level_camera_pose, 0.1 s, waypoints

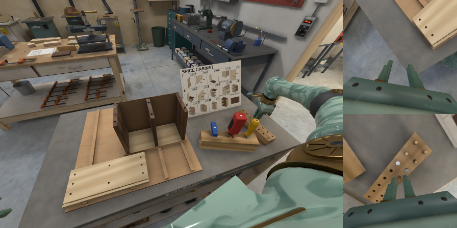R 486 547 517, 1 100 0, 24 0 97, 18. L -507 467 78, -20 92 34, 78 36 -52, 40. Base. Head -30 45. Camera 1478, 0 71 71, 100 0 0
R622637379501600500524500597018 L373617270480592534578536448040 B500500500 E500500

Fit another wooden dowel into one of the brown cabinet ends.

R622639379502600500524500597018 L373617270480592534578536449040 E501500
